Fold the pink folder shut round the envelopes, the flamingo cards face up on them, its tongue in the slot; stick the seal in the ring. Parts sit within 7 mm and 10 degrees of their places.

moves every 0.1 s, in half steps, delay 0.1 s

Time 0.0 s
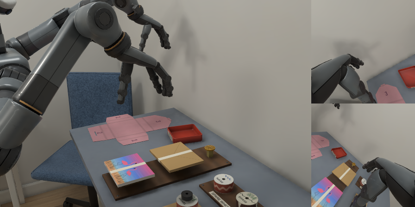C519 R484561438500600500586500550096t517487622i529606624m506607625r482607621e406575397 L492551555500600500413500451096t517513622i529394623m506393625r482393621e400523594

hold
R500494500 L500496500
R500484500e500484500 L500484500e500484500
R500468500e498468500 L498468500e500466500
R498454500e500456500 L498454500e500456500
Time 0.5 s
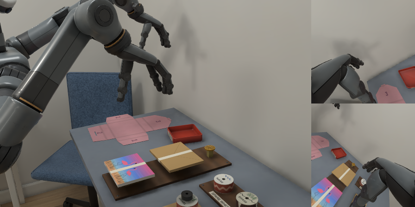C519 R484557438500600500586500550096t517487622i529606624m506607625r482607621e406572397 L493547555500600500413500451096t517513622i529394623m506393625r482393621e400519594

R498446500e506452499 L498446500e499454496
R500454500e504458499 L500454500e500458498
R500460500e502460500 L500460500e500460500
R500462500e500460500 L500462500e500460500
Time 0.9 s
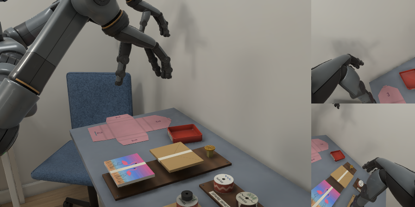C519 R484547438500600500586500550096t517487622i529606624m506607625r482607621e407562397 L492537555500600500413500451096t517513622i529394623m506393625r482393621e400510593

R500458500e500460500 L500458500e500460500
R498458500e500460500 L500458500e500460500
R498460502e498460500 L500460500e500460500
R500466500e496462501 L500466500e500462502
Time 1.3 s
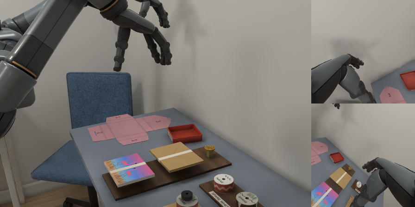C519 R484538438500600500586500550096t517487622i529606624m506607625r482607621e407553397 L492528555500600500413500451096t517513622i529394623m506393625r482393621e400501593

R500476500e492470499 L500476500e501468506
hold
hold
hold
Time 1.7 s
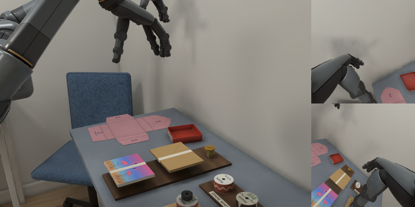C519 R484536438500600500586500550096t517487622i529606624m506607625r482607621e405550397 L492525555500600500413500451096t517513622i529394623m506393625r482393621e400497594

L500498500
hold
B498500501
B488500507
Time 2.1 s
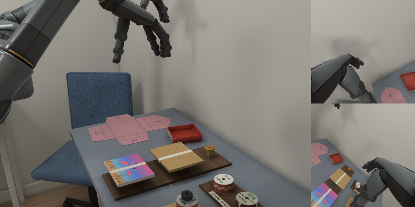C519 R484536438500600500586500550096t517487622i529606623m506607625r482607621e405549397 L492525555500600500413500451096t517513622i529394623m506393625r482393621e400497594

B472500516
B458499526
R485494496 L483490496 B450499531
B451499530
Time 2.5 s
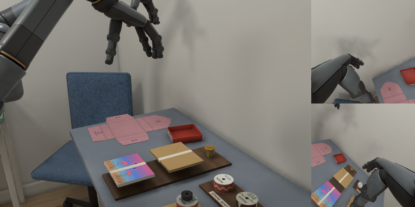C519 R475536439500600500583500556096t517487622i529606623m506607625r482607621e399549393 L476525556500600500416500445096t517513622i529394623m506393625r482393621e381497589

B459499523
B474499515
R514506503 L516508503 B490500505
hold
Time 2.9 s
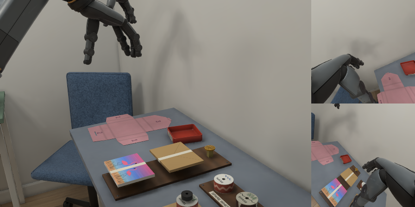C519 R466535438500600501580499560096t517487622i529606623m506607625r482607621e394550389 L461524555500600500419500441096t517513622i529394623m506393625r482393621e366497584

hold
hold
hold
hold
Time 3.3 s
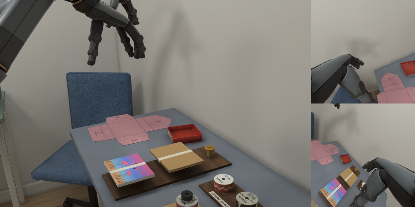C519 R468535438500600500580500560096t517487622i529606623m506607625r482607621e394549389 L463525555500600500419500441096t517513622i529394623m506393625r482393621e367497584

hold
L502502502
hold
hold
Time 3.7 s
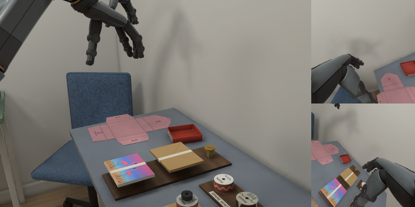C519 R468536438500600500580500560096t517487622i529606623m506607625r482607621e394550389 L463525555500600500419500441096t517513622i529394623m506393625r482393621e367497584

hold
L500504496498500498500
L508514488492500496500
L513524480486502494500
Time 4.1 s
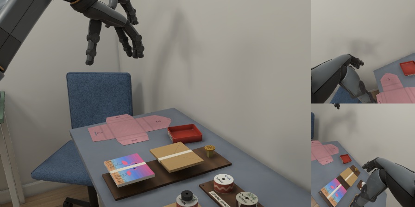C519 R467535438500600500580500560096t517487622i529606623m506607625r482607621e394549389 L463526554501600497419500441096t517513622i529394623m506393625r482393621e367498584

L517536467478502493500
L518544453470502489500
L518550441460502487500
L518552431452500486500
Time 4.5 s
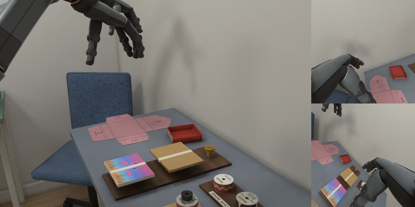C519 R467535438500600500580500560096t517487622i529606623m506607625r482607621e394549389 L468535544508597476418493443096t517513622i529394623m506393625r482393621e368506588

L515550421442498486500e503558524
L509544412432494488500
L503532406420492491500
L497516404410488493500
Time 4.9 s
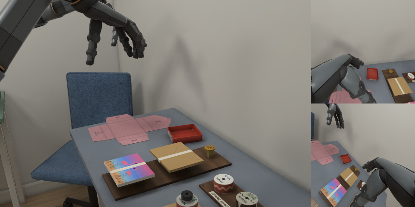C519 R468535438500600500580500560096t517487622i529606623m506607625r482607621e394550389 L470543524518573434419473449096t517513622i529394623m506393625r482393621e369520592

L489498412402486495500e491596520
L484476426392482501500e483598519
L480452449380478510500e476600515
L481428473367476520500e472598509
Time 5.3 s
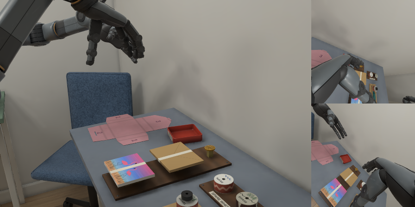C519 R468536438500600500580500560096t517487622i529606623m506607625r482607621e394550389 L468536507529506404425440473096t517513622i529394623m506393625r482393621e366541596

L490414500357476535500e476578503
L505416530352478549500e482560497
L520434555350480559500e488542494
L534462575350482565500e492532494
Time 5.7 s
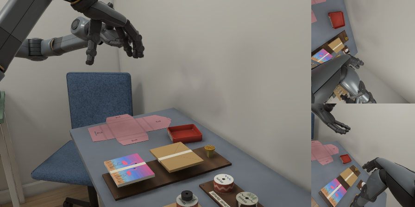C519 R467535438500600500580500560096t517487622i529606623m506607625r482607621e394549389 L470516514556434449449425542096t517513622i529394623m506393625r482393621e362554596

L543494587350484567500e494530492
L545528595352484567500e494528492
L543568595358480569500e492528492
L533594585362476567500e494524492
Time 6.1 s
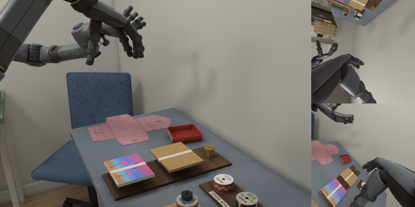C519 R468535438500600500580500560096t517487622i529606623m506607625r482607621e394549389 L480522536587459525466484592096t517513622i529394623m506393625r482393621e360559595

L522620573366472564500e494522492
L510634560374468562500e494522492
L495644544384462560500e494520492
L481648529394458557500e496518492
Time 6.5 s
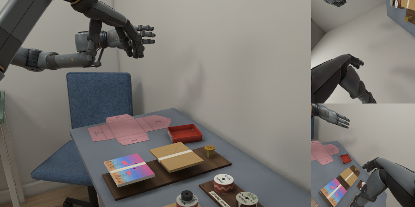C519 R467535438500600500580500560096t517487622i529606623m506607625r482607621e394549389 L482553550579539548439543566096t517513622i529394623m506393625r482393621e359564593

L469640517406456553500e496514494
L458632507418454551500e496514494
L452618502430454548500e496514494
L448608498441454544500e496514494
